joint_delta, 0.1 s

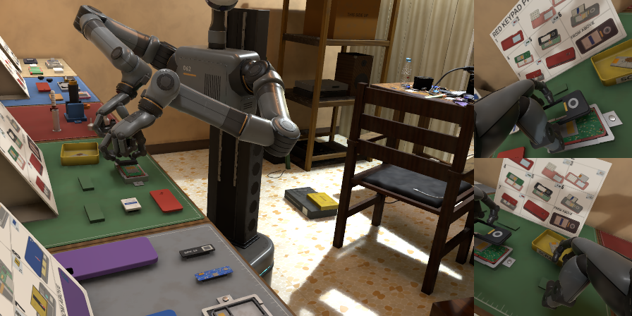R joints 109 61 -96 119 -110 68 -58, 502 -28 46, 11 32 -94, 88 -47 -6, 23, tips 17 20 107, 26 73 109, 6 44 75, -13 40 66. L joints 44 50 -33 115 45 -82 41, 617 142 49, 4 -2 -100, -97 23 -4, 25, tips 17 -17 108, 27 -75 109, 6 -44 64, -13 -42 57. Torso joints 464. Base. Camera 1321 948 450, -79 -51 -34, -56 82 6

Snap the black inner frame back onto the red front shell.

R500500500500500500500501t500499500i500500500m500500500r500500500 L477516508523528503465485t500495499i500505498m500500500r500500501 B500500500
